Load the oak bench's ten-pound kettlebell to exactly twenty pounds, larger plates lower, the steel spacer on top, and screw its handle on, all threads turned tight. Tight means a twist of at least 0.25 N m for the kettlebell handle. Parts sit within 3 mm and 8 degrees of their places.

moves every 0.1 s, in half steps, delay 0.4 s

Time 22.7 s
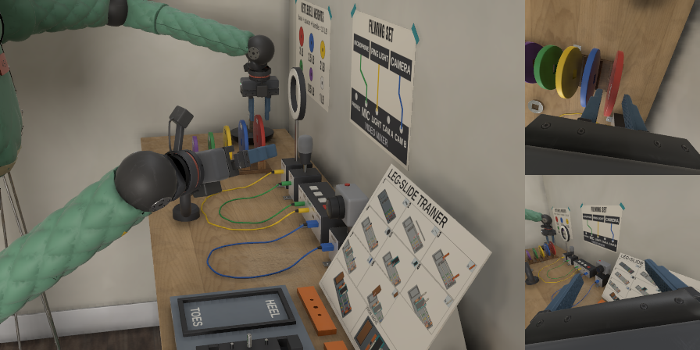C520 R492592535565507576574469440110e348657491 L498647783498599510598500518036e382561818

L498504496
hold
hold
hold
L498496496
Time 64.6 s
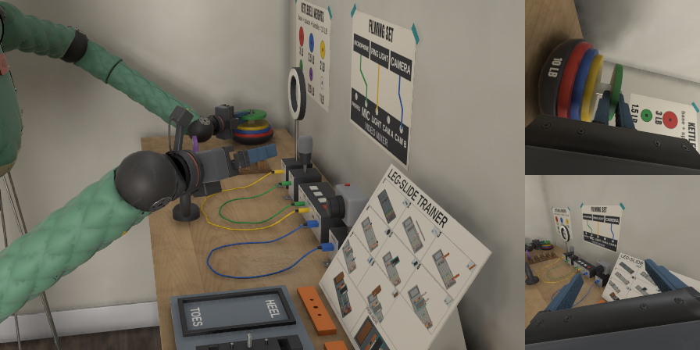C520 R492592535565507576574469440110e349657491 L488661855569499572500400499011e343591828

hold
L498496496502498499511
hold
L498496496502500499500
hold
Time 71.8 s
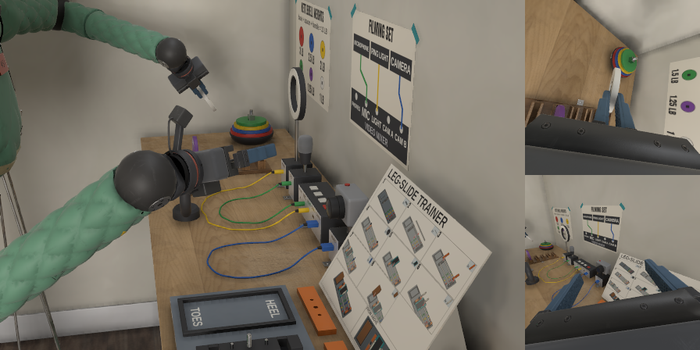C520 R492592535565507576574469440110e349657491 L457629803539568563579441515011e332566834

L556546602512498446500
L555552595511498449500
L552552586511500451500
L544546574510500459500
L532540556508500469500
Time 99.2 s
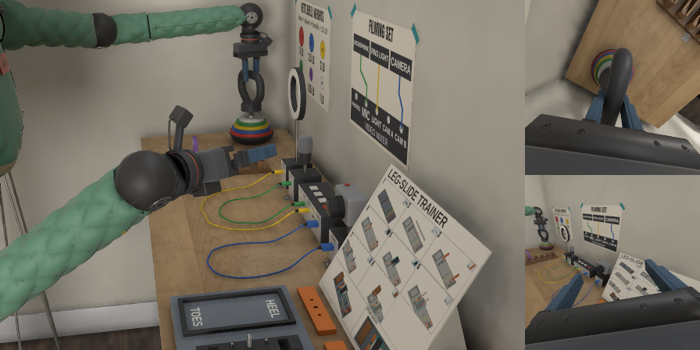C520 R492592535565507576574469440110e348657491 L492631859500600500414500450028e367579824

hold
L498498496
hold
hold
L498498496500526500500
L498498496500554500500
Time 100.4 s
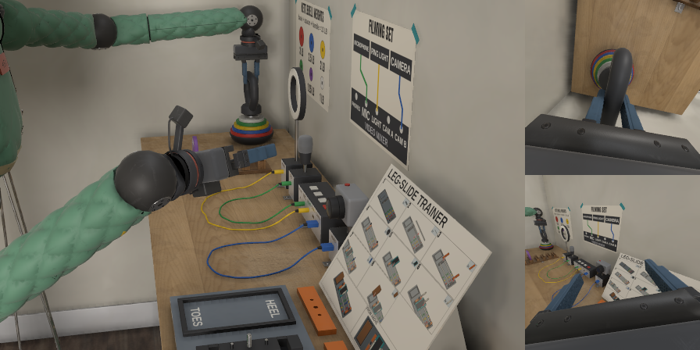C520 R492592535565507576574469440110e348657491 L492633859500600500400500490028e367580823

L501498497499600498500
L500498496499586498500e539502484
L500498496500552500500
hold
hold
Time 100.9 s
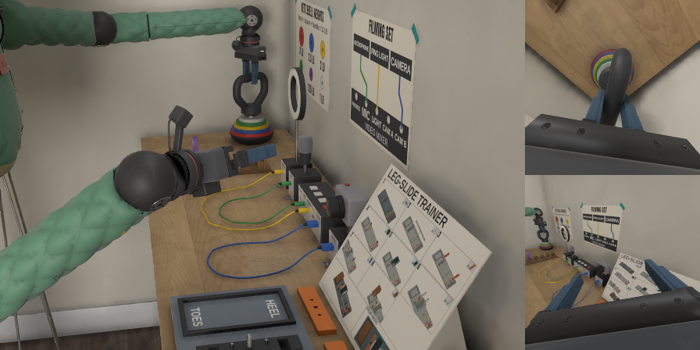C520 R492592535565507576574469440110e348657491 L492633859500600500438500579028e367578824

hold
L500500496500500500514
L500496496500500500534
L500478496
L500456496
L499438498504498498500
L499436494510498493460
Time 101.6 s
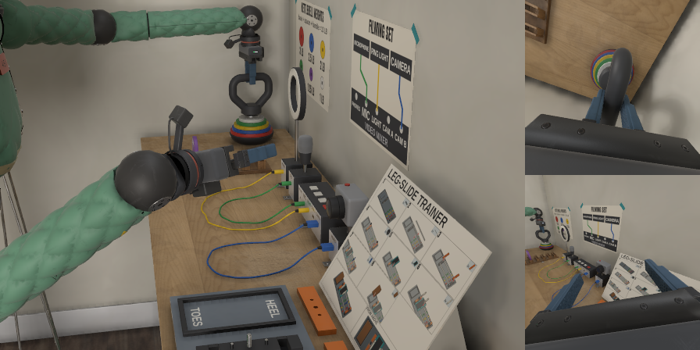C520 R492592535565507576574469440110e348657491 L492633859500600500466500594028e367577824

L508456469522500486460
L515486442534500480460
L515516433540500477467
L506536447538500478500e481520503
L485548472527500483500
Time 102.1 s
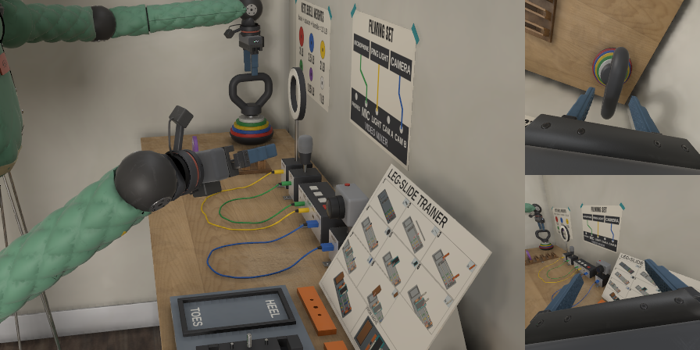C520 R492592535565507576574469440110e348657491 L492623858502600503466498594054e366573825

L468550490519500488500
L470532498510500493500
L486510499
hold
L500498496
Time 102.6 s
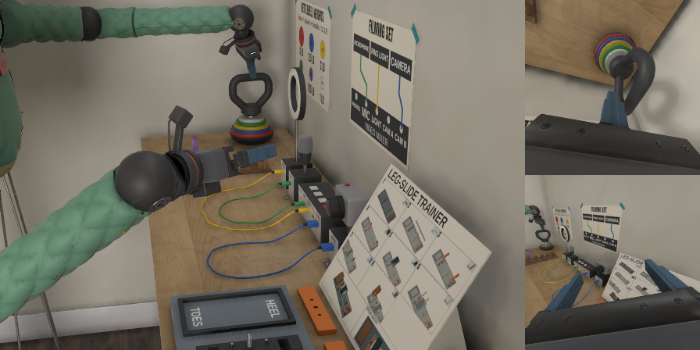C520 R492592535565507576574469440110e348657491 L494627846519593532464476590000e354575829

hold
hold
hold
L499496498
hold
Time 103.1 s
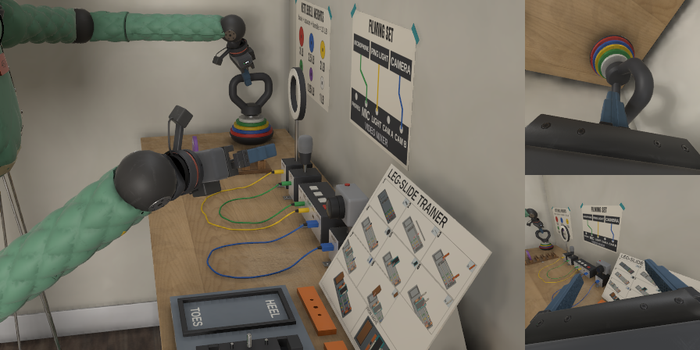C520 R492592535565507576574469440110e349657491 L490632847522591536463474589000e349576830

L498496496
hold
hold
L467500515
L442502540
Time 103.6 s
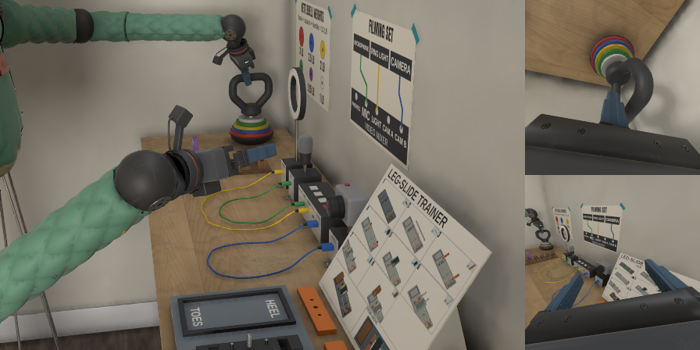C520 R492592535565507576574469440110e348657491 L490631847522591536463474589000e349576830

L441500585
L471500612
L530498617e577514482
L587502583e633518466
L623500514
L617498452
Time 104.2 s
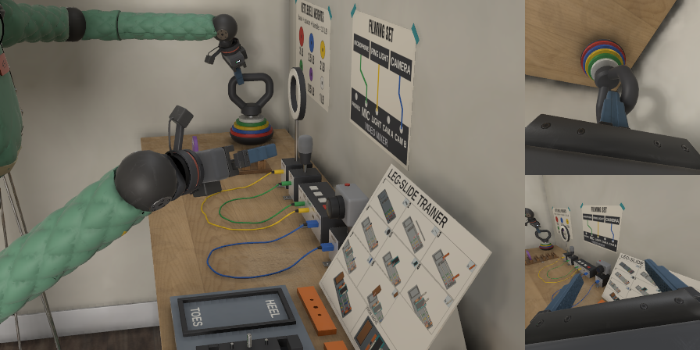C520 R492592535565507576574468440110e348657491 L482632855522591536463474589000e341575832

L569496396
L511494370
L435496394e461508512
L393496434
L376500504
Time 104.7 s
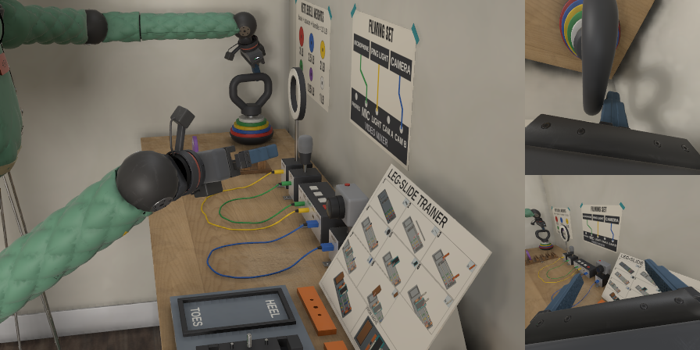C520 R493593535565508576574469440110e349657491 L501633869522591535463474589000e362577826

L398502563
L453502608
L516504620e556512486
L582500583e624518469
L618498531e657520454
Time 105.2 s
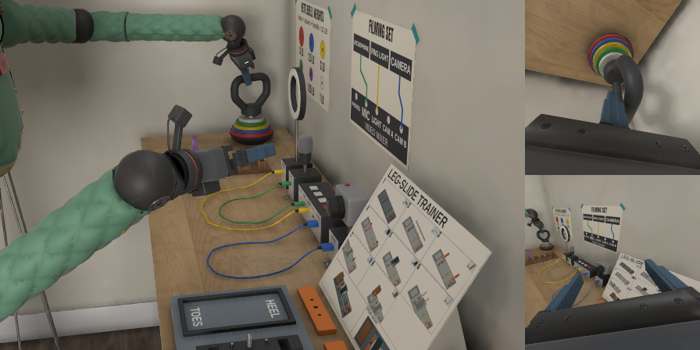C520 R492592535565507576574468440110e348657491 L487632850523590536463474589000e347576831

L616496459
L581496405
L516494376
L454494382
L398496434e428500522
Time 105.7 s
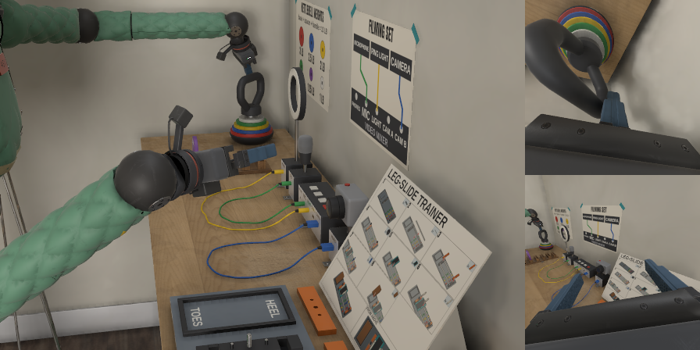C520 R492592535565507576574469440110e349657491 L495633872522591535463475589000e356576828

L376500488
L395502558
L437502603
L509502620
L569500597
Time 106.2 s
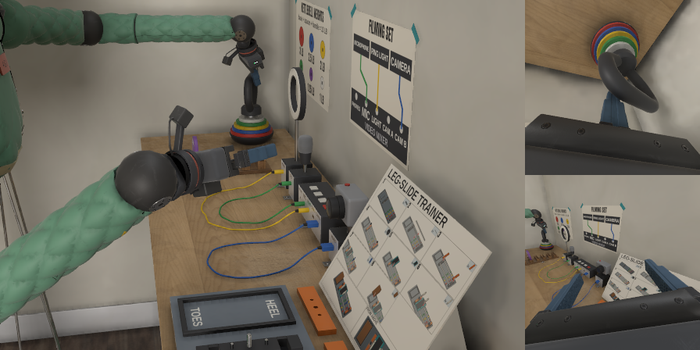C520 R492592535565507576574469440110e348657491 L495632849522590536463473589000e353577829

L613500533e654522457
L620496475e655518450
L587494411e610520460
L534494376e550518478
L461496383e481516503
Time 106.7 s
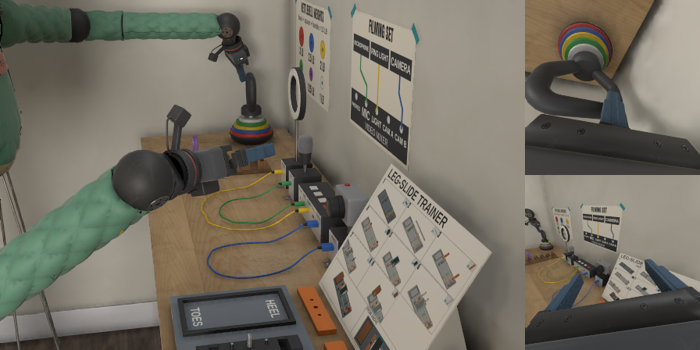C520 R492592535565507576573468440110e348657491 L488633870522591535463475589000e349576830

L406494416e438506519
L379498485
L386500544
L434500598
L493502619
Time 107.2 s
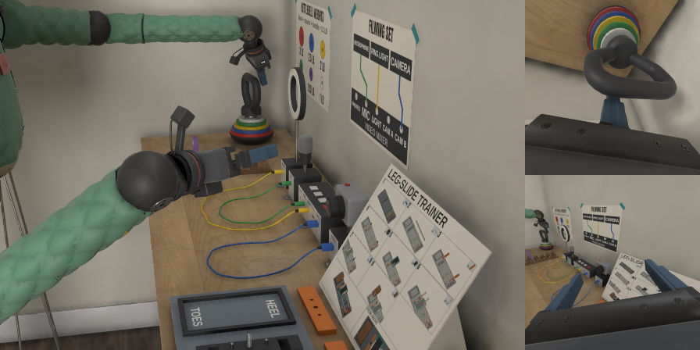C520 R493592535565507576574469440110e348657492 L501633852522591536463474589000e360578827

L555502600e596516477
L592500563
L591496518
L564490493500500500500
L527462488495500503500
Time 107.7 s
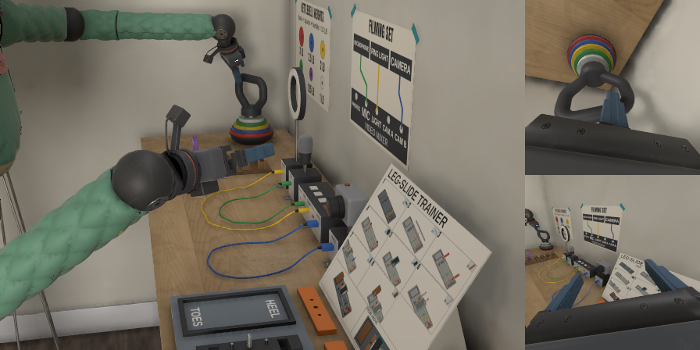C520 R491592535565507576573468440110e348657491 L482633865522591536463474589000e343576831

L497436490488500507540
L478436466474500516540
L471456436460500523540
L473480426455500526537e570498474
L473498440458500524500
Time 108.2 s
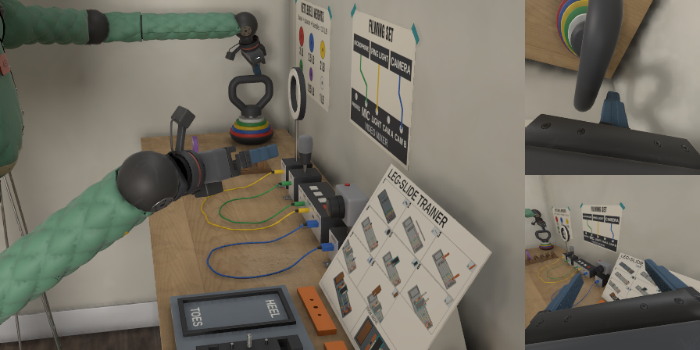C520 R493592535565507576574469440110e349657491 L499632872521592534463475590000e361576826

L480504463473500517500
hold
hold
hold
L498502496500506500500
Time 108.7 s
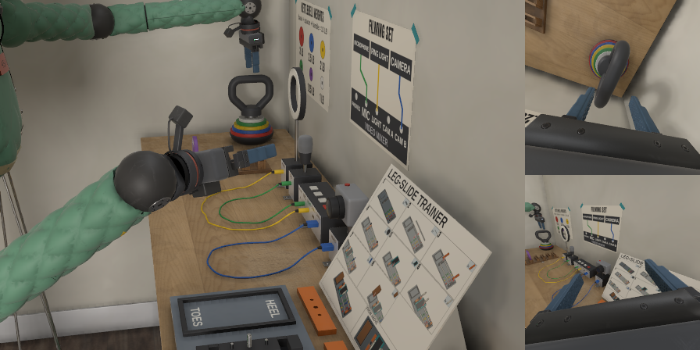C520 R492592535565507576574469440110e348657491 L493622860503600504466497594062e366573825

L498512496500514500500
L498526496502520499500
L498536496502520499500
L498542496500516500500
L498538496500510500500
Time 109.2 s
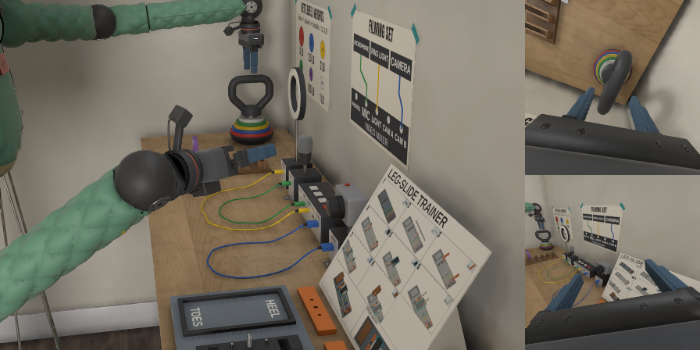C520 R492592535565507576574468440110e348657491 L492623859500600499467501594062e367573825

L498528496
L499518498502502499460
L499506498500500500460
L498500496500500500460
L498498496500500500460
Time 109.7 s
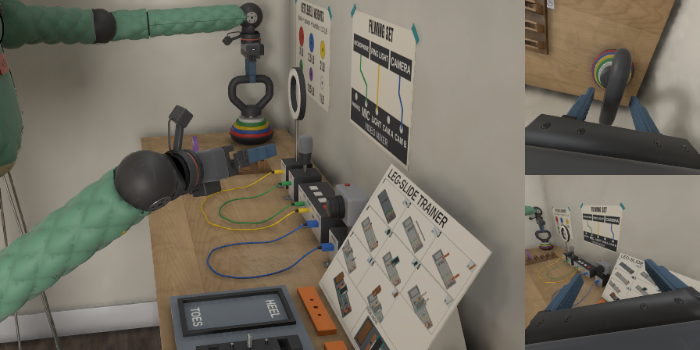C520 R492592535565507576574469440110e348657491 L492632858500600500481500598062e367576824

L498498496500500500469
L498498496
hold
hold
L498498496500542500500
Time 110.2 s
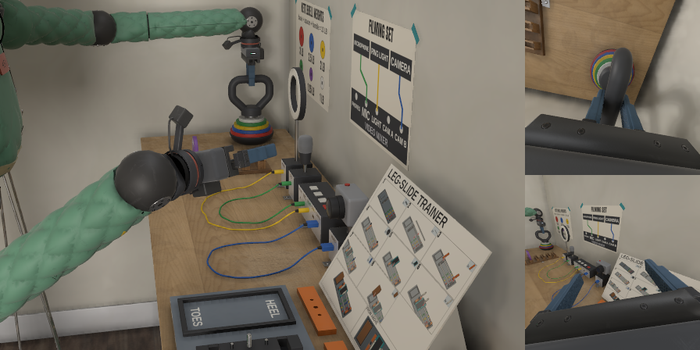C520 R492592535565507576574469440110e348657491 L492635859500600500482500598028e367577824

L498498496500584500500e541502483
L498498496500608500500
L498498496500608500500
L498498496500606500500
L498498496500604500500e545504483
L498498496500586500500
L498498496500570500500
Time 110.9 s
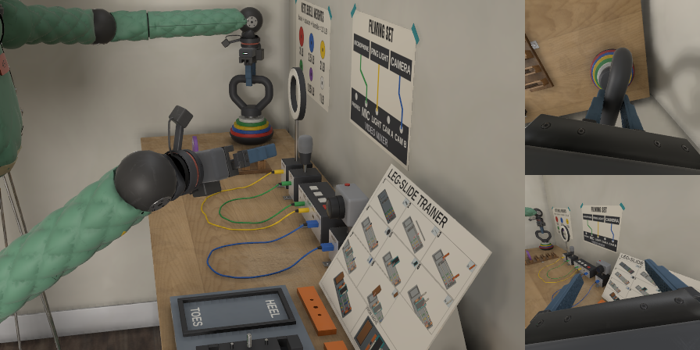C520 R492592535565507576574469440110e348657491 L492635859500600500538500593028e367576824

L498498496500550500500
L498498496500542500500
L498498496500534500500
L498498496500526500500
hold
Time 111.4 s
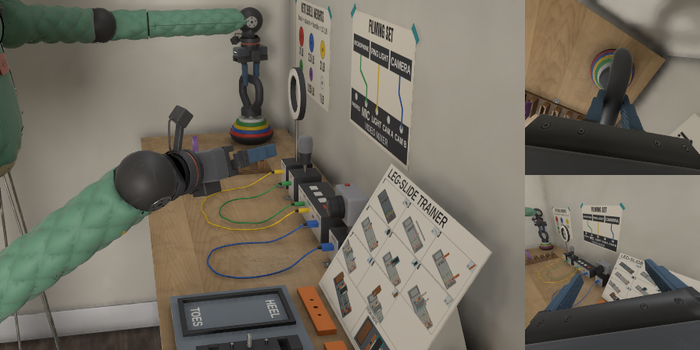C520 R492592535565507576574469440110e348657491 L492635859500600500592500540028e367575824

L498498496500508500500
R498502496
hold
L498498496500504500534
hold
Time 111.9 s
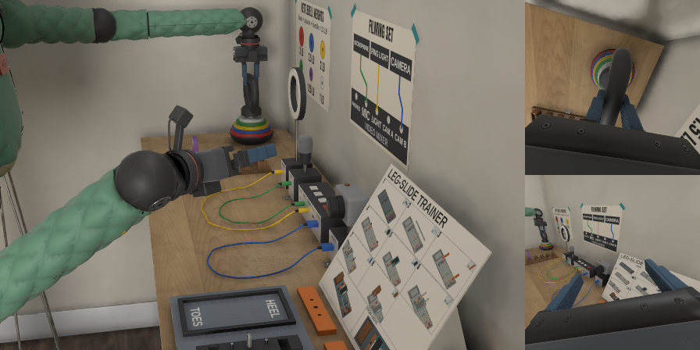C520 R492592535565507576574469440110e348657491 L492635859500600500598500521028e367575824

hold
hold
hold
hold
L498494496
L498484496
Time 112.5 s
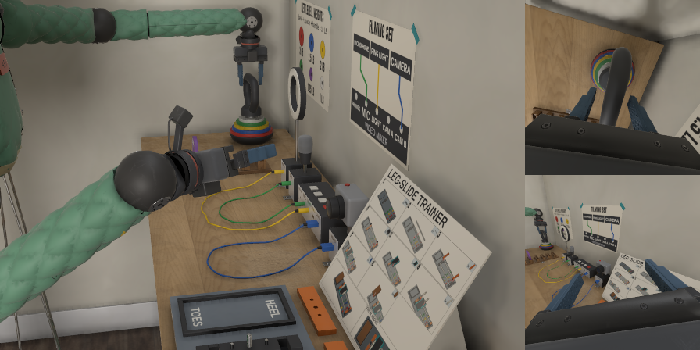C520 R492592535565507576574469440110e348657491 L492635859500600500598500519062e367575824

L498470496
L496446493e538490487
L490428485e529482491
L474426464e507482501
L457436444
L445452430
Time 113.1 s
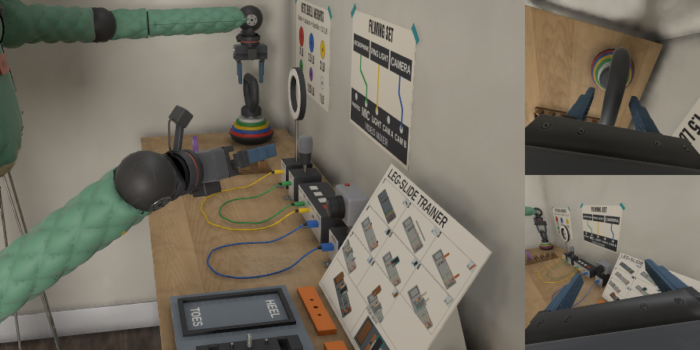C520 R492592535565507576574469440110e348657491 L492632859500600500598500519062e367575824

L443466426
L453480437
L469488453
L482494471
L489496483
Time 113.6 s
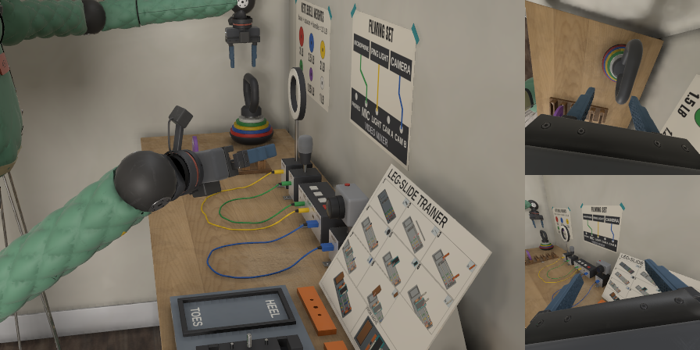C520 R492592535565507576574469440110e348657491 L484616849500600501598500519062e357569829

hold
hold
hold
hold
hold
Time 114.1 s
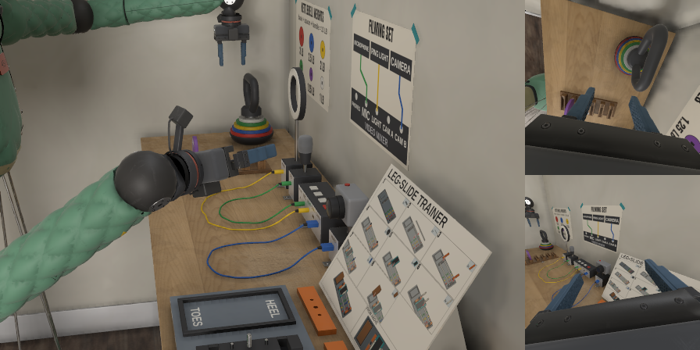C520 R492592535565507576574469440110e348657491 L477614839500600500598500519062e349569831

hold
hold
hold
hold
hold
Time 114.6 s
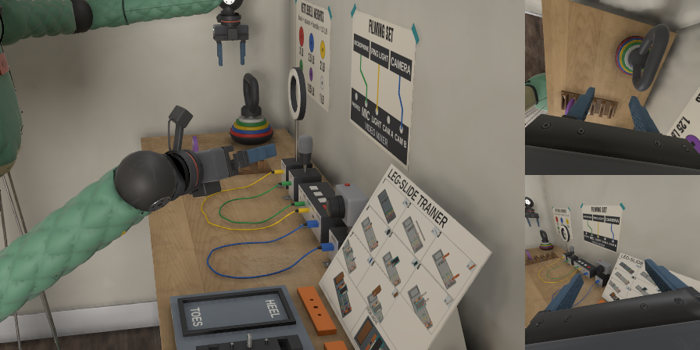C520 R492592535565507576574469440110e348657491 L476613839500600500598500519062e348569831

hold
hold
hold
hold
hold
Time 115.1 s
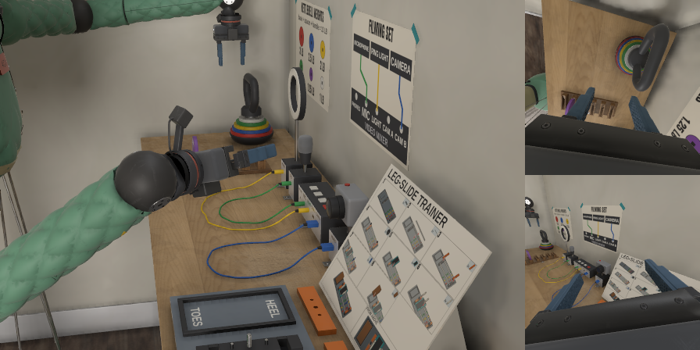C520 R492592535565507576574469440110e348657491 L476613839500600500598500519062e348569831

done
